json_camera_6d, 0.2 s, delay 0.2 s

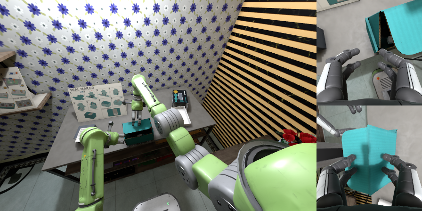R -150 98 705, -15 91 39, -24 -42 88, 63, tips 19 -40 146, 18 40 147, -18 40 147, -18 -41 147. L -260 208 668, 2 30 95, 100 7 -4, 45, tips 18 30 147, 18 -30 146, -18 -30 147, -18 30 146. Base. Camera 1568, 0 -71 -70
{"right": {"position": [-0.150, 0.098, 0.705], "rotation": [-0.959, -0.042, -0.280, -0.237, -0.420, 0.876], "gripper": 0.063, "thumb": [0.019, -0.040, 0.146], "index": [0.018, 0.040, 0.147], "middle": [-0.018, 0.040, 0.147], "ring": [-0.018, -0.041, 0.147]}, "left": {"position": [-0.260, 0.208, 0.668], "rotation": [0.082, -0.951, 0.299, 0.997, 0.074, -0.039], "gripper": 0.045, "thumb": [0.018, 0.030, 0.147], "index": [0.018, -0.030, 0.146], "middle": [-0.018, -0.030, 0.147], "ring": [-0.018, 0.030, 0.146]}, "base": [0.000, 0.000, 0.000]}

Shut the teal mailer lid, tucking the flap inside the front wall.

{"right": {"position": [-0.149, 0.099, 0.707], "rotation": [-0.958, -0.045, -0.283, -0.239, -0.422, 0.874], "gripper": 0.064, "thumb": [0.019, -0.040, 0.146], "index": [0.018, 0.040, 0.147], "middle": [-0.018, 0.040, 0.147], "ring": [-0.018, -0.033, 0.146]}, "left": {"position": [-0.280, 0.208, 0.681], "rotation": [0.161, -0.909, 0.385, 0.983, 0.111, -0.148], "gripper": 0.084, "thumb": [0.018, 0.053, 0.147], "index": [0.018, -0.053, 0.147], "middle": [-0.018, -0.053, 0.147], "ring": [-0.018, 0.053, 0.147]}, "base": [0.000, 0.000, 0.000]}
